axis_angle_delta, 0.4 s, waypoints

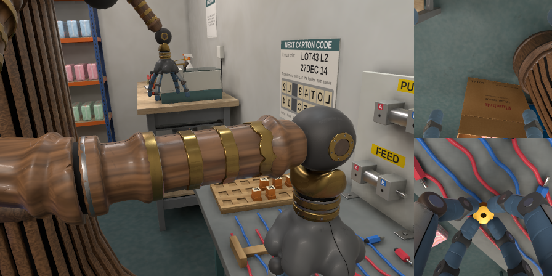R 550 -491 866, 0 0 -100, 32 -95 0, 22, tips 0 -21 178, 22 0 179, 1 21 179, -20 0 179. L 211 743 1023, 0 0 -100, 93 -38 0, 195, tips 0 110 179, 110 0 179, 0 -110 179, -110 0 179. Base. Camera 413 -862 1271, -1 96 -30, 100 -1 -5

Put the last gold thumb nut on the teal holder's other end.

right position: -1.2 6.3 5.1; rotation: -0.01 0.00 1.00 21.9; gripper: 0.7; thumb: 0.0 0.7 -0.3; index: -1.2 0.1 -0.6; middle: 0.0 -1.1 -0.5; ring: 1.1 0.0 -0.5
left position: 0.0 0.0 0.0
base: 0.0 0.0 0.0
